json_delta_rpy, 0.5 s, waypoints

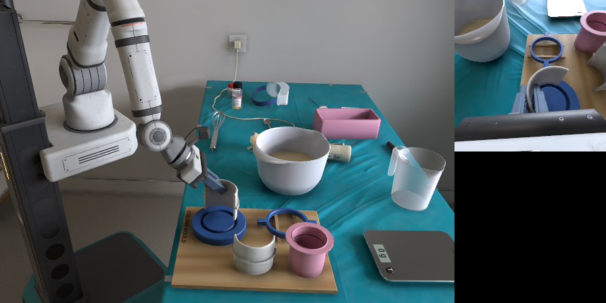R 179 -499 108, 60 -38 -71, -55 -84 -1, 12. Base. Camera -373 -1160 701, 57 66 -49, 76 -65 2

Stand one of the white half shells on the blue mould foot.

{"arm": {"position": {"x": -3.3, "y": 1.0, "z": -10.0}, "rotation": {"roll": -1.2, "pitch": -0.1, "yaw": 0.6}, "grip": 0.06}, "base": {"forward": 0.1, "left": 0.0, "turn_left": 0.0}}
